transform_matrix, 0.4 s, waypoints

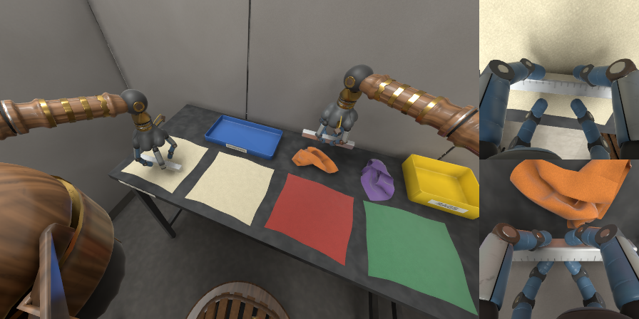R 823 -159 103, 10 -2 -99, 78 62 7, 37, tips 0 -29 177, 27 -2 176, -3 28 176, -28 2 177. L 524 532 41, -2 1 -100, 77 -64 -2, 64, tips 0 42 179, 42 1 178, 0 -42 179, -42 -1 179. Base. Head 18 48. Camera 112 26 655, 63 20 -75, 31 -95 0
right matrix: -0.617 0.780 0.103 0.823 0.783 0.621 -0.015 -0.159 -0.076 0.071 -0.995 0.103; gripper: 0.037; thumb: 0.000 -0.029 0.177; index: 0.027 -0.002 0.176; middle: -0.003 0.028 0.176; ring: -0.028 0.002 0.177
left matrix: 0.643 0.766 -0.017 0.524 0.766 -0.642 0.011 0.532 -0.002 -0.020 -1.000 0.041; gripper: 0.064; thumb: 0.000 0.042 0.179; index: 0.042 0.001 0.178; middle: 0.000 -0.042 0.179; ring: -0.042 -0.001 0.179
base: 0.000 0.000 0.000
head: 0.313 0.839

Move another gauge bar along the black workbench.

right matrix: -0.627 0.779 0.000 0.715 0.779 0.627 -0.001 -0.055 -0.001 -0.001 -1.000 0.116; gripper: 0.022; thumb: -0.001 -0.018 0.171; index: 0.016 0.010 0.170; middle: 0.008 0.017 0.171; ring: -0.016 -0.011 0.171
left matrix: 0.643 0.766 -0.018 0.524 0.766 -0.642 0.011 0.531 -0.003 -0.021 -1.000 0.073; thumb: 0.000 0.042 0.178; index: 0.042 0.000 0.179; ring: -0.042 0.000 0.179
head: 0.311 0.838
